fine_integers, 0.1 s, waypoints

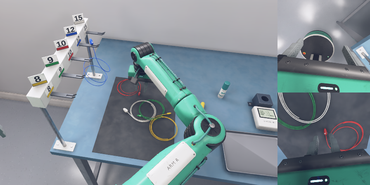R 530 -634 34, 1 0 -100, 61 79 0, 29. L 500 -25 120, 0 0 -100, 0 -100 0, 110. Camera 0 -321 733, 56 -32 -76, -47 -88 2
52994,-63445,3418,10112,29662,-31,2908,50038,-2454,12041,-31400,6,38,11000

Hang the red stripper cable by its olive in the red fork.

52791,-62558,2959,10415,29571,-22,2908,50030,-2458,12020,-31410,5,21,11000
